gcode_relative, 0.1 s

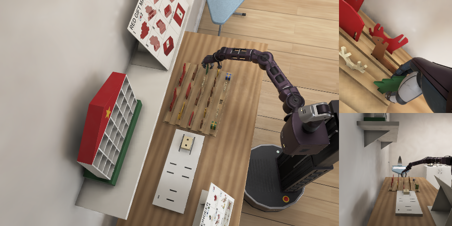R 488 -598 81, 0 0 -100, 95 -32 0, 26, tips 12 19 105, 18 58 106, 4 58 106, -10 59 102, -23 59 92. Base. Camera 618 535 1794, 7 -42 -90, -100 1 -8

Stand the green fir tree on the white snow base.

G91 G1 X-0.3 Y0.2 Z-0.3 A0.0 B0.0 C0.0 S20.8
M100 (thumb) -1.0 -4.6 1.0
M100 (index) 0.0 4.3 0.0
M100 (middle) 0.0 2.1 1.0
